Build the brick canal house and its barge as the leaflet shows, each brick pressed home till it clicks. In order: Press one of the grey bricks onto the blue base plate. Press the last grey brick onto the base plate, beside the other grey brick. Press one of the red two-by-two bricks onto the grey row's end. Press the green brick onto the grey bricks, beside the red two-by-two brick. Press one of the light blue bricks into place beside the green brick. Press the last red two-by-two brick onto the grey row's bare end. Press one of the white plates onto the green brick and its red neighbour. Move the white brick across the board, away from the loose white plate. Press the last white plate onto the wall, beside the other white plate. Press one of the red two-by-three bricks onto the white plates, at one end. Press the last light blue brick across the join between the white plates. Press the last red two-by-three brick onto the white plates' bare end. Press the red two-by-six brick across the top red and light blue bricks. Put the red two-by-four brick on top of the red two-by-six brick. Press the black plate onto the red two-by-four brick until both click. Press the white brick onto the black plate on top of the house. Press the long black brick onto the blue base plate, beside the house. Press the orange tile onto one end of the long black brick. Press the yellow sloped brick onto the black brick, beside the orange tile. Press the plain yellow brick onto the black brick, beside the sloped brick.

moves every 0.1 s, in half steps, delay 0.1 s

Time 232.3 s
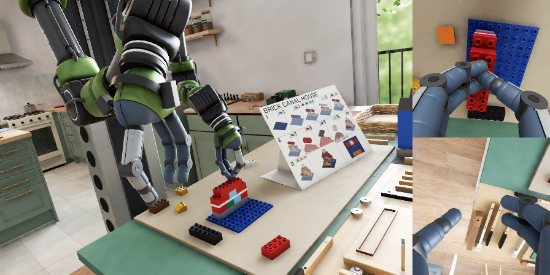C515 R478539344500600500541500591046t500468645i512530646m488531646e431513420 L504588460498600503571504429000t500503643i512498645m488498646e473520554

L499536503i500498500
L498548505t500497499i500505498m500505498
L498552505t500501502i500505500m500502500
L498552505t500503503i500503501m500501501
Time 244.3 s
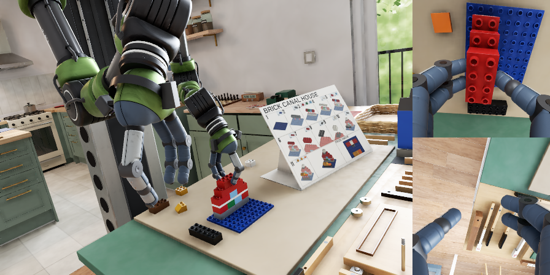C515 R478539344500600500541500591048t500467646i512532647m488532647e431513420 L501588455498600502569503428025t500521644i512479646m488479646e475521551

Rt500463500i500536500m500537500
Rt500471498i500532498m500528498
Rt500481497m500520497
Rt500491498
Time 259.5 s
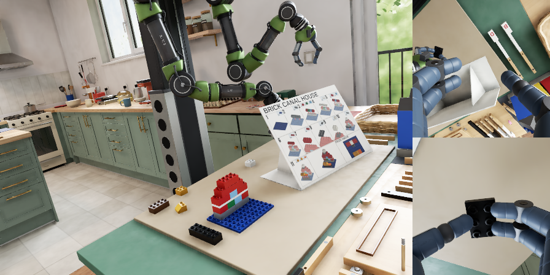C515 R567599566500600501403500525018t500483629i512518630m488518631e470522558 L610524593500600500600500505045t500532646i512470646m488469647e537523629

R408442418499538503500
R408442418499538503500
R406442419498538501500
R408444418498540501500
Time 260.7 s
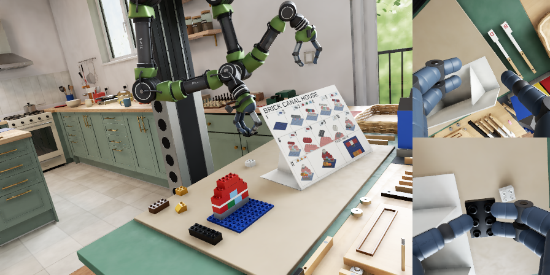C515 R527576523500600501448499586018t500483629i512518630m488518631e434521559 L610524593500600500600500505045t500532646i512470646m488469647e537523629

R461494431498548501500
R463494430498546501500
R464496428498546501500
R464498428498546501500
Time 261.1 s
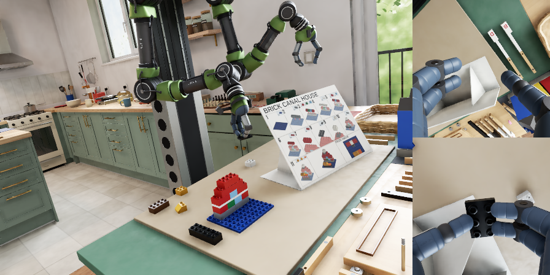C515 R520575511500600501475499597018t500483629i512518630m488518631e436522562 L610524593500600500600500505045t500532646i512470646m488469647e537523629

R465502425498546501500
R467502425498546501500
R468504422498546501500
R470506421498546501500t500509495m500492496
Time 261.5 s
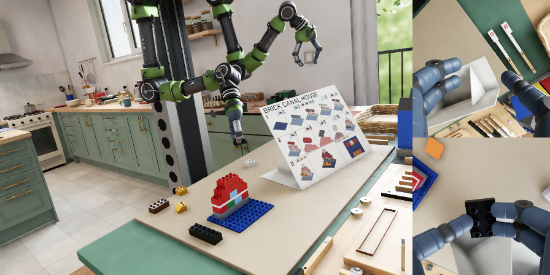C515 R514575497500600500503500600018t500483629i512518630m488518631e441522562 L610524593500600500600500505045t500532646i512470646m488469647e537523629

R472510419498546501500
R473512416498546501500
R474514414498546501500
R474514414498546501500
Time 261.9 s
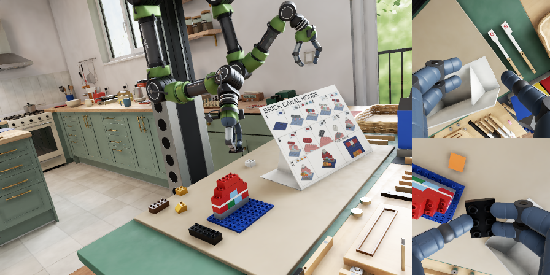C515 R510577483500600500531500595018t500483629i512518630m488518631e449523557 L610524593500600500600500505045t500532646i512470646m488469647e537523629

R474514414498546501500
R474514414500546500500
R476516413500546500500
R477516421500544500500
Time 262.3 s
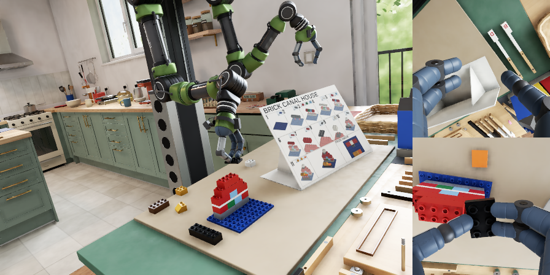C515 R505580467500600500556500583018t500483629i512518630m488518631e458523549 L610524593500600500600500505045t500532646i512470646m488469647e537523629

R479516435498536501500
R485514457498524501500
R492508477498512501500
hold
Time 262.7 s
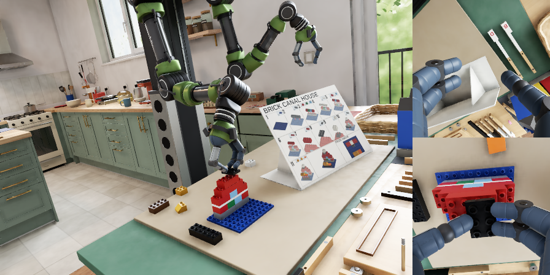C515 R502583456500600500572500570018t500483629i512518630m488518631e464521539 L610524592500600500600500505045t500532646i512470646m488469647e537523629

hold
hold
hold
R499498503
R498498501
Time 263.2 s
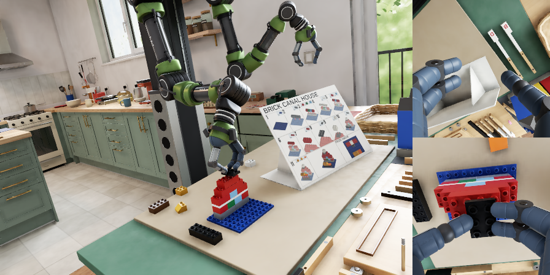C515 R502583455500600500572500569018t500483629i512518630m488518631e464521538 L610524593500600500600500505045t500532646i512470646m488469647e537523629

R492500496503502503500
R487502492506504506500
R487506492
R492508494
R496508499502500499500
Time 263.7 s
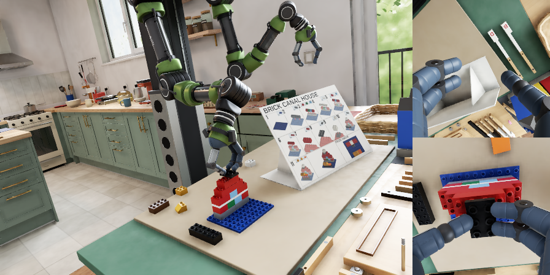C515 R501584454497600502573500568018t500483629i512518630m488518631e466520536 L610524593500600500600500505045t500532646i512470646m488469647e537523629

R498506501
hold
R500502500
R499502498
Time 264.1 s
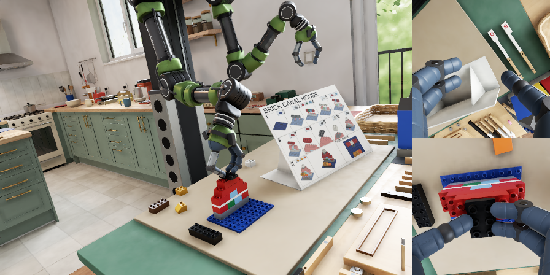C515 R500585454498600503573500568018t500483629i512518630m488518630e466520535 L610524593500600500600500505045t500532646i512470646m488469647e537523629

R501504497
R500512500
R499520503
R499526503
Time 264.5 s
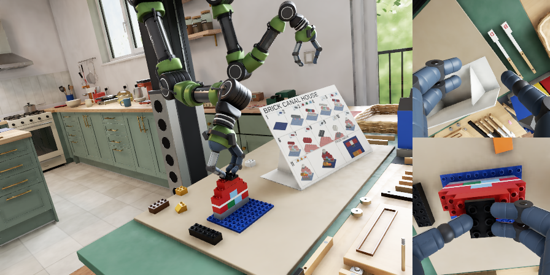C515 R501585454498600503573500568018t500483629i512518630m488518630e466520535 L610524593500600500600500505045t500532646i512470646m488469647e537523629

R497530503
R497530503
R497528503
R497518503
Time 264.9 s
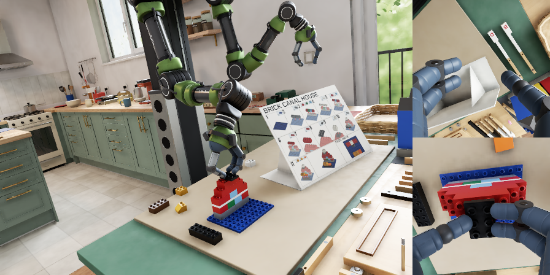C515 R501586454498600502573500568018t500482628i512518628m488517629e466520534 L610524593500600500600500505045t500532646i512470646m488469647e537522629

R497508503
R495506504
hold
hold
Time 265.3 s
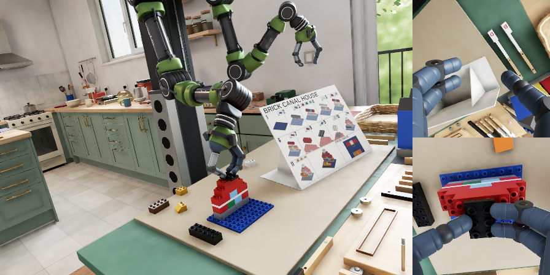C515 R501586454497600503573500568018t500482628i512518628m488517629e466520534 L610524593500600500600500505045t500532646i512470646m488469647e537523629

hold
hold
R497498503
R497490503
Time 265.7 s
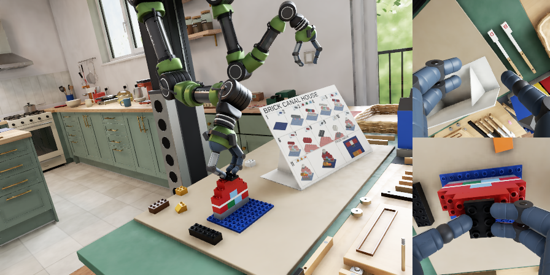C515 R501586454498600503573500568018t500482629i512517629m488517629e466520535 L610524593500600500600500505045t500532646i512470646m488469647e537523629

R497490503
hold
R499496503
hold
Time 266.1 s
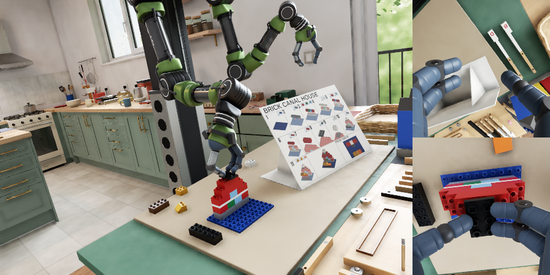C515 R500584454498600503573500568018t500483629i512518630m488517630e466520535 L610524592500600500600500505045t500532646i512470646m488469647e537523629

hold
hold
Ri500493497
hold
R499498503
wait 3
R501502502501502497500
R501502502504502492500
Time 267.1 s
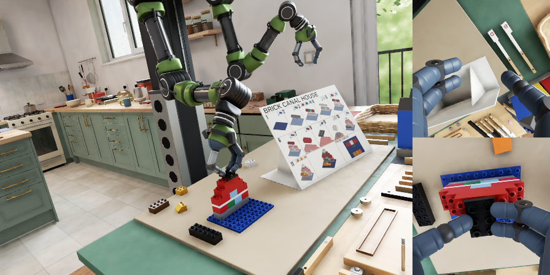C515 R501584454498600503573500568018t500483629i512518630m488517630e466520535 L610524593500600500600500505045t500532646i512470646m488469647e537523629

R499504503
R499504503
R501504502
hold
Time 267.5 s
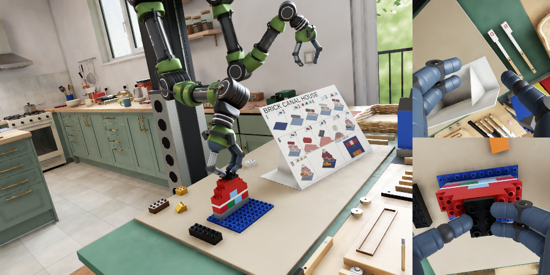C515 R501585454501600505574496567018t500483629i512518630m488517630e465520535 L610524592500600500600500505045t500532646i512470646m488469647e537523629

R502500499
hold
R499500498i500492496
hold
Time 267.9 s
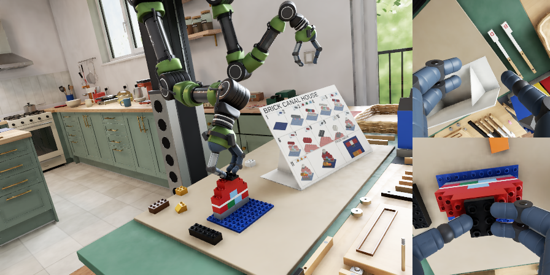C515 R501585454501600505574496567018t500482629i512518630m488517630e466520535 L609524593500600500600500505045t500532646i512470646m488469647e537523629

R497500499
R496500501
hold
R497502503
hold
R499502504
R499510503
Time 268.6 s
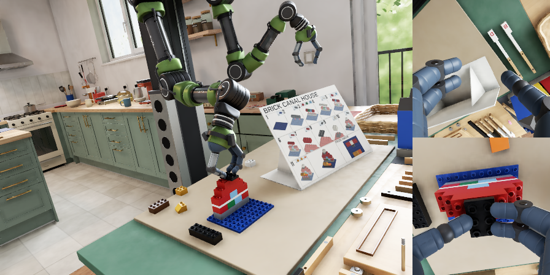C515 R501585454501600505574496567018t500482629i512518630m488517630e466520535 L610524593500600500600500505045t500532646i512470646m488469647e537523629

R499518503
R498524501
R498526501
R499524503
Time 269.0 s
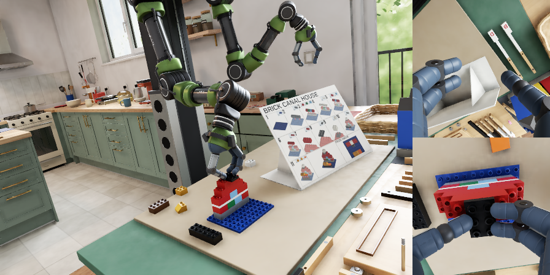C515 R501586454501600504574496567018t500483629i512518629m488517630e466520534 L609524593500600500600500505045t500532646i512470646m488469647e537522629

R499522503i500493499m500493498
R499512503
R499504503
R499502503
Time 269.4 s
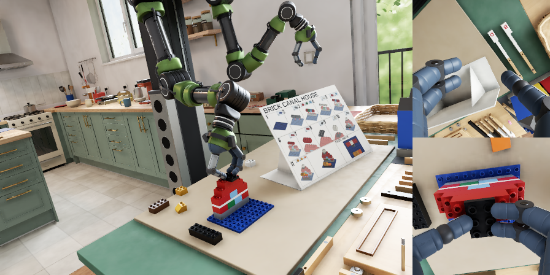C515 R501587454501600504574497567018t500483628i512518629m488517630e466520534 L610524593500600500600500505045t500532646i512470646m488469647e537522629

hold
R499502503
hold
hold
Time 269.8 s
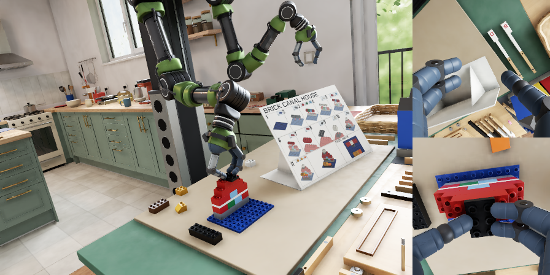C515 R501586454501600505574496567018t500483629i512518630m488517630e466520534 L610524593500600500600500505045t500532646i512470646m488469647e537523629

Rt500508496i500495498m500495497
Rt500503499i500498500m500498500
Rt500499500i500501500m500501500
Rt500498500i500502500m500502500
Rt500496500i500504500m500504500
Rt500495500i500505500m500506500
Rt500491501i500506501m500510501
Rt500490501i500505501m500511501
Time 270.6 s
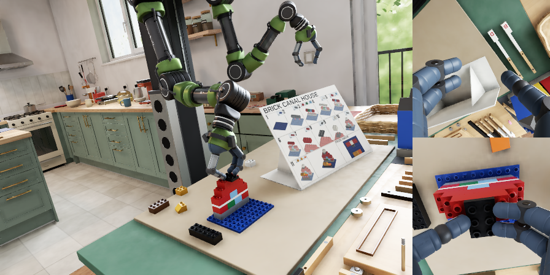C515 R501587454501600505574496567023t500480628i512521630m488519630e466520534 L610524593500600500600500505045t500532646i512470646m488469647e537523629

Rt500489502
R496502501t500490502m500502500
R496498499t500491502m500499500
R496466499i500501500m500498500
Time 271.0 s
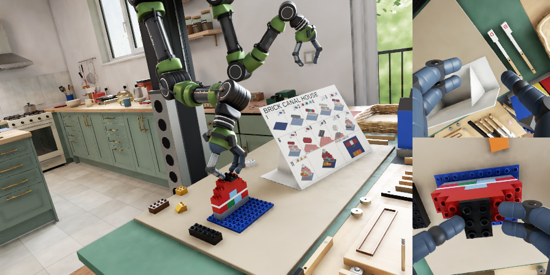C515 R501586454501600504574496567036t500474628i512525630m488529631e466520535 L610524593500600500600500505045t500532646i512470646m488469647e537523629

R496434499t500493503m500498500
R498436501t500501501
R497462503t500505500
hold
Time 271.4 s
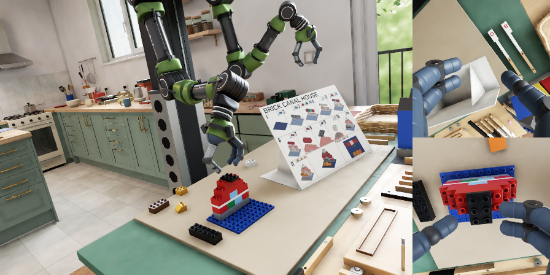C515 R501578454501600505574496567043t500467630i512526630m488527630e465520535 L610524592500600500600500505045t500532646i512470646m488469647e537523629

hold
hold
hold
Rt500495506i500506506m500506506
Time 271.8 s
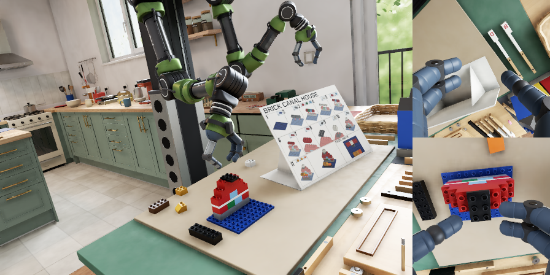C515 R501577454501600505574496567038t500472630i512526630m488526630e465520535 L610524593500600500600500505045t500532646i512470646m488469647e537523629

Rt500480515i500520515m500520515
Rt500463516i500537516m500536516
Rt500463510i500540510m500540510
Rm500527502
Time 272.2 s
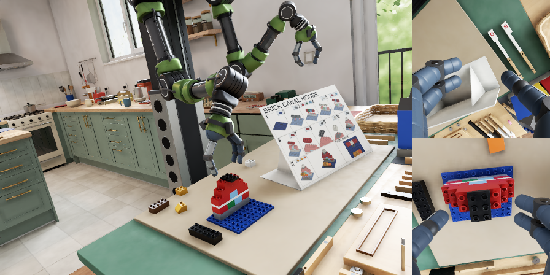C515 R501577454501600505574496567091t500445646i512554647m488553647e465520535 L610524593500600500600500505045t500532646i512470646m488469647e537523629

Rt500488499i500513499m500513499
Rt500494499m500504499
hold
R499496504t500503500i500496500m500496500
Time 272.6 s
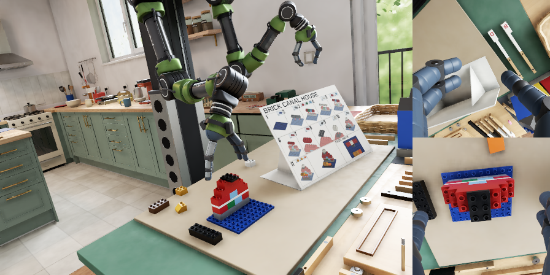C515 R501577454501600505574496567126t500426646i512573647m488574647e465520535 L610524593500600500600500505045t500532646i512470646m488469647e537523629

R503478514500494500500t500511500i500488500m500488500
R508464529500486500500t500511500
R517472562499468498500t500510499i500490499m500489499
R527494594497450497500t500510499i500490499m500489499
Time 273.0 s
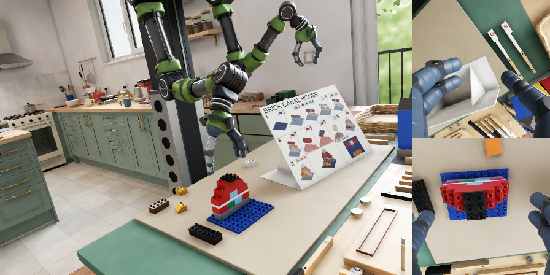C515 R502573457501600505570496571109t500436646i512562647m488562647e465521537 L610524592500600500600500505045t500532646i512470646m488469647e537523629

R532514616497440497500t500511500i500489500m500489500
R535522623497436497500t500512500i500488500m500488500
R535524623499436498500t500512500i500488500m500487500
R534526622499436498500t500511500i500488500m500488500
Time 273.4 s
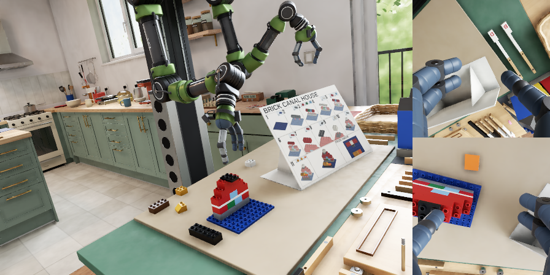C515 R508575476501600503541497591083t500449646i512549647m488549647e456523551 L609524593500600500600500505045t500532646i512470646m488469647e537523629

R534526622499436498500t500511500i500488500m500488500
R536526621499436496500t500512500i500488500m500488500
R534524622499434496500t500501500i500499500m500499500
R535524623499434496500t500505499i500496499m500496499
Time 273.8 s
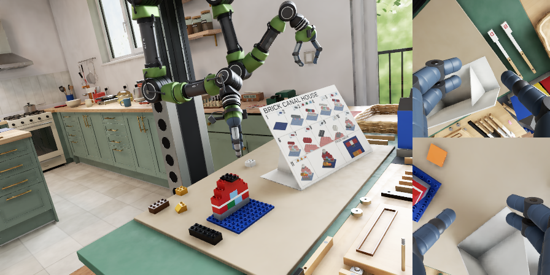C515 R514580498500600502503498600056t500463646i512536647m488535647e444523561 L610524593500600500600500505045t500532646i512470646m488469647e537523629

R535524623499436498500t500504500i500496500m500497500
R537526623499436498500m500495500
R536526621499436498500t500502500i500499500m500499500
R536528621499436498500t500508498i500494499m500494499
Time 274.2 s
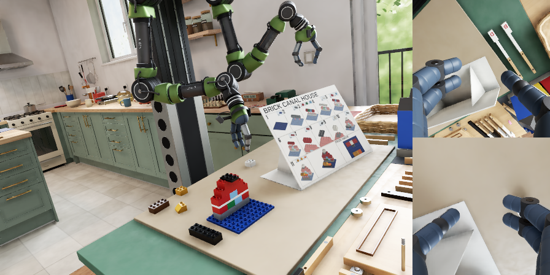C515 R520584519500600500464500593049t500466646i512532647m488532646e433521562 L610524593500600500600500505045t500532646i512470646m488469647e537523629

R535532617499438498500t500504499i500497500m500498500
R530538610500442500500t500508498i500494499m500494499
R521544579502458499500t500497501i500501501m500502501
R512546547502476499500
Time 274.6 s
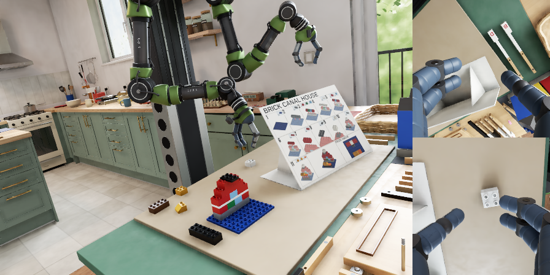C515 R526590539500600499433501574039t500473644i512528646m488528646e429521557 L610524593500600500600500505045t500532646i512470646m488469647e537523629

R505534520m500503501
R500518506
hold
hold
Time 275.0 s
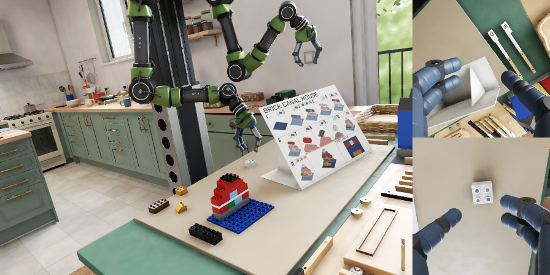C515 R527596543500600500428500569045t500468645i512530647m488531647e430521555 L610524593500600500600500505045t500532646i512470646m488469647e537523629

hold
R499532503
R497564503
R497582503
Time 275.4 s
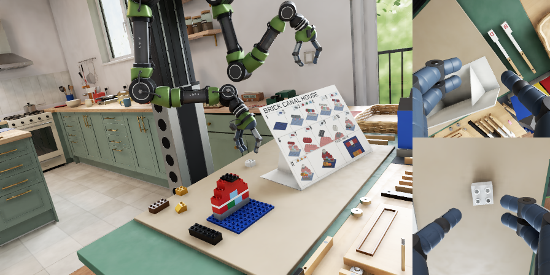C515 R527598543500600500428500569045t500468645i512530647m488531647e431521555 L610524593500600500600500505045t500532646i512470646m488469647e537523629

R496574501
R496548501
hold
hold
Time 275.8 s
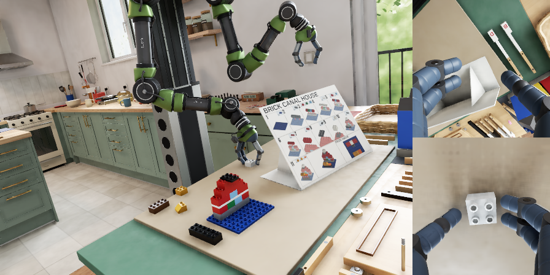C515 R527610543500600500428500569045t500468645i512530647m488531647e434522555 L610524593500600500600500505045t500532646i512470646m488469647e537523629

hold
Rt500504500i500495500m500496500
Rt500505500i500494500m500495500
Rm500495500
Rt500505500i500494500m500495500
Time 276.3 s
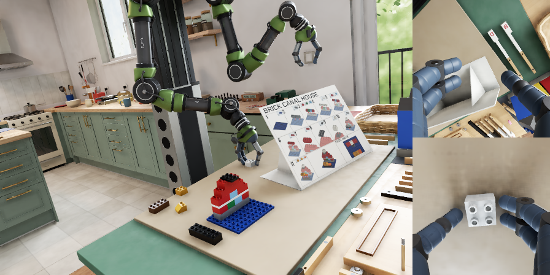C515 R527610543500600500428500569040t500471645i512527647m488528647e434522555 L610524593500600500600500505045t500532646i512470646m488469647e537523629

Rt500505500i500494500m500495500
Rt500505500i500494500m500495500
Rt500505500i500494500m500495500
Rt500501500i500498499m500499500
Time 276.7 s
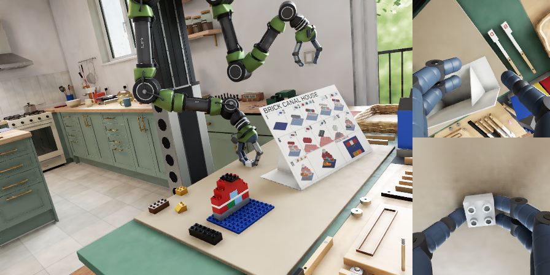C515 R527610543500600500428500569029t500476646i512521647m488523647e434522555 L610524593500600500600500505045t500532646i512470646m488469647e537523629

Rt500510497i500491497m500493498
Rt500519492i500484494m500486495
Rt500526488i500479491m500480492
Rt500524489
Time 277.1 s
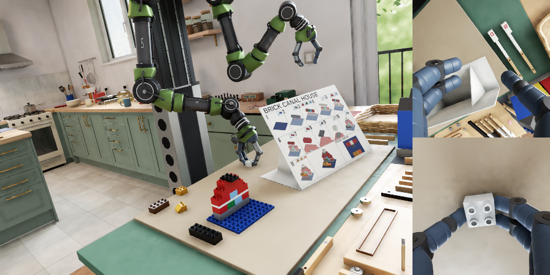C515 R527610543500600500428500569026t500478645i512521647m488521647e434522555 L610524593500600500600500505045t500532646i512470646m488469647e537523629

R497494499500502500500i500478491m500480492
R497474492500506500500
R493452479500512500500
R483442446502528499500
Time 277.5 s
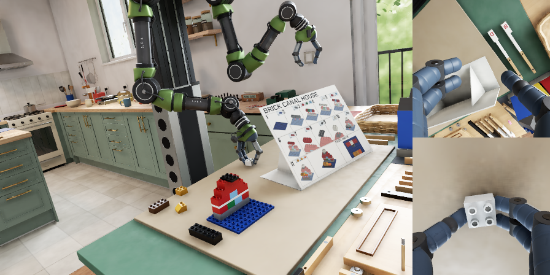C515 R527608542500600500429500571026t500478644i512520647m488521646e434522555 L610524593500600500600500505045t500532646i512470646m488469647e537523629

R471444413502544499500
R464450390502558499500
R463454382500562500500
R462456380500564500500
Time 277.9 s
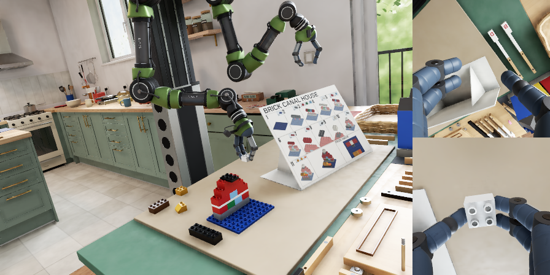C515 R522598527501600502450499587026t500478644i512520647m488521646e431521559 L610524593500600500600500505045t500532646i512470646m488469647e537523629

R464456379498564501500
R461456378498564501500
R461456378498564501500
R461456378500564500500
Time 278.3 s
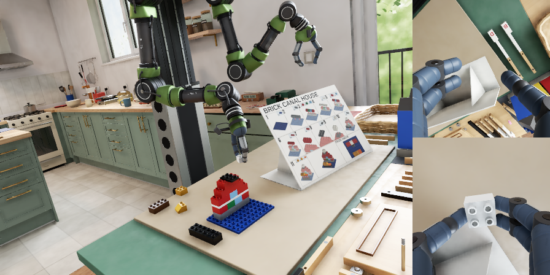C515 R516591506502600502487499599026t500478644i512520647m488521646e437522563 L610524593500600500600500505045t500532646i512470646m488469647e537523629

R461456378501564502500
R461456378501564502500
R461456378501564502500
R463456377501564502500
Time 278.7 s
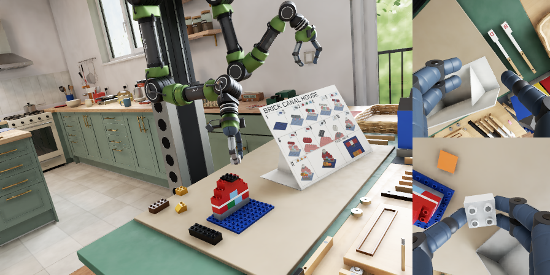C515 R510583484502600502525497597026t500478644i512520647m488521646e447523559 L610524593500600500600500505045t500532646i512470646m488469647e537523629

R464456379501562502500
R464460379501562502500
R464468385503560501500
R472494414501546502500
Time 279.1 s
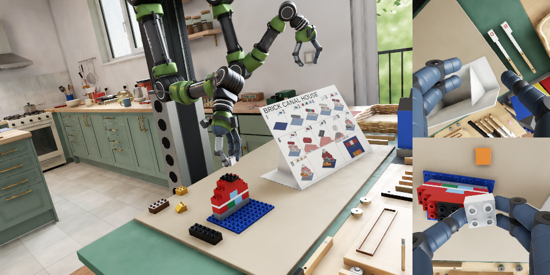C515 R504576463503600502560496580026t500478644i512520647m488521646e459523547 L610524593500600500600500505045t500532646i512470646m488469647e537523629

R482520449501528502500
R491526480
hold
hold
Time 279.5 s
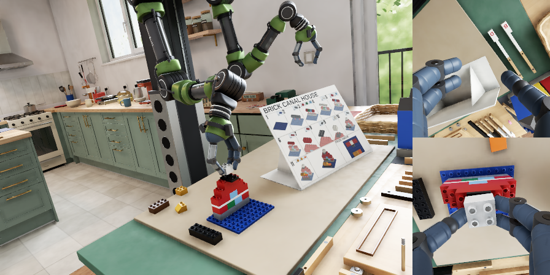C515 R501579454503600503572496569026t500478644i512520647m488521646e464521537 L610524592500600500600500505045t500532646i512470646m488469647e537523629

hold
hold
R500504500500506500500
R500510500498512501500
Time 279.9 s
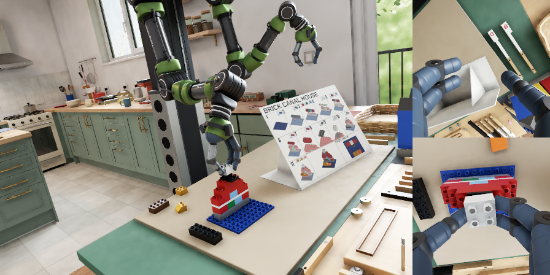C515 R501579454502600503572496569026t500478644i512520647m488521646e464521536 L610524593500600500600500505045t500532646i512470646m488469647e537523629

R500510500
R501508502500506500500
R501504502
R502502499t500522491m500479492
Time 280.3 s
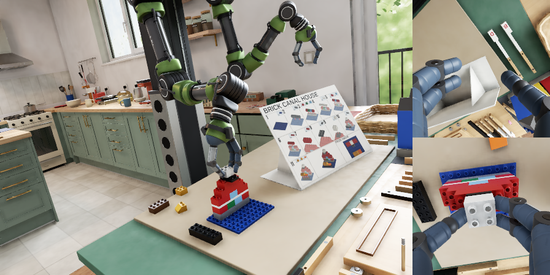C515 R501581453502600502576497565026t500478644i512520647m488521646e465520536 L610524592500600500600500505045t500532646i512470646m488469647e537523629

R501502497
R501504497
R500514500
R498526501
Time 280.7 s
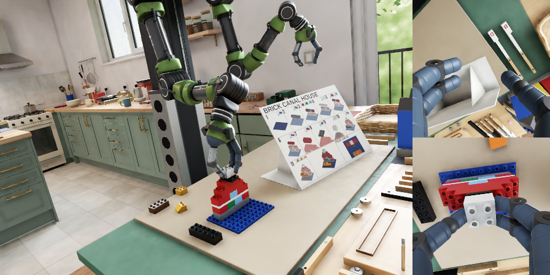C515 R501581453502600503576496565025t500478644i512520646m488521646e465520535 L609524593500600500600500505045t500532646i512470646m488469647e537523629

R499526503
R498518501t500524490i500479492m500481493
R498510501
R498504501
